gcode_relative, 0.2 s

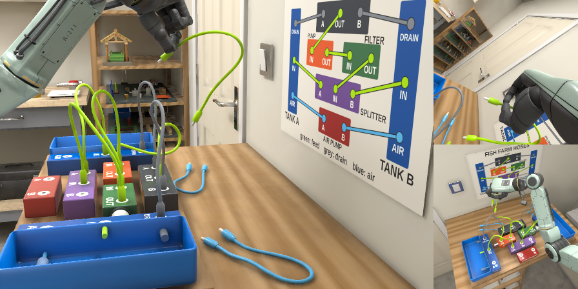R 781 185 319, 49 25 -84, 37 81 46, 0, tips 22 47 130, 25 63 132, 8 54 75, -14 52 67. Base. Camera 631 -834 371, 22 94 -25, 97 -23 0

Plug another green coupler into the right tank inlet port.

G91 G1 X-7.5 Y-30.6 Z12.2 A-2.7 B-5.4 C2.3 S0.3
